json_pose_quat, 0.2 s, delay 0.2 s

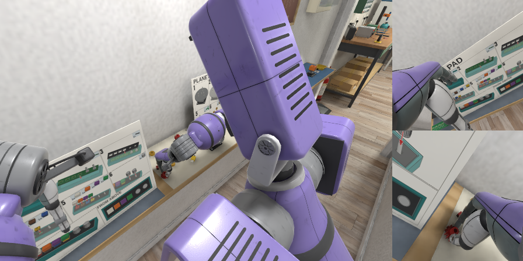R 477 -48 905, 0 0 -100, 100 -8 0, 6, tips 15 32 124, 16 62 125, 6 43 71, -10 40 63. L 391 308 1173, 0 0 -100, -100 0 0, 96, tips 15 12 123, 21 -106 124, 4 -106 125, -13 -107 122. Base. Camera 33 302 1544, 50 -62 -61, -76 -65 3
{"right": {"position": [0.477, -0.048, 0.905], "rotation": [0.002, -0.736, -0.677, -0.002], "gripper": 0.006, "thumb": [0.015, 0.032, 0.124], "index": [0.016, 0.062, 0.125], "middle": [0.006, 0.043, 0.071], "ring": [-0.010, 0.040, 0.063]}, "left": {"position": [0.391, 0.308, 1.173], "rotation": [0.000, -0.707, 0.707, 0.000], "gripper": 0.096, "thumb": [0.015, 0.012, 0.123], "index": [0.021, -0.106, 0.124], "middle": [0.004, -0.106, 0.125], "ring": [-0.013, -0.107, 0.122]}, "base": [0.000, 0.000, 0.000]}

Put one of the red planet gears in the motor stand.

{"right": {"position": [0.477, -0.048, 0.908], "gripper": 0.000, "thumb": [0.016, 0.043, 0.120], "index": [0.017, 0.051, 0.122], "middle": [0.006, 0.043, 0.066], "ring": [-0.010, 0.041, 0.058]}}
